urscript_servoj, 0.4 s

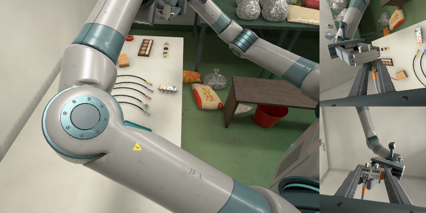R joints 79 23 -33 57 -36 92 -146, 672 -96 1294, -36 93 10, 4 -9 100, 54. L joints 117 25 -89 84 117 -51 86, 695 -74 1282, 33 -73 -60, -24 54 -80, 21. Torso joints 643. Camera 239 440 1584, 43 -49 -76, -75 -66 0
servoj([1.3704, 0.3972, -0.5794, 1.0012, -0.6247, 1.6028, -2.5484]) # right
rq_move(148) # right
servoj([2.0507, 0.4320, -1.5617, 1.4684, 2.0485, -0.8824, 1.4944]) # left
rq_move(214) # left
set_torso([0.643])

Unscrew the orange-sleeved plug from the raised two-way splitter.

servoj([1.1571, 0.3514, -0.4545, 1.1257, -0.4422, 1.4044, -2.5847]) # right
rq_move(167) # right
servoj([1.9135, 0.5784, -1.5495, 1.7073, 1.8611, -0.4190, 1.5895]) # left
set_torso([0.642])
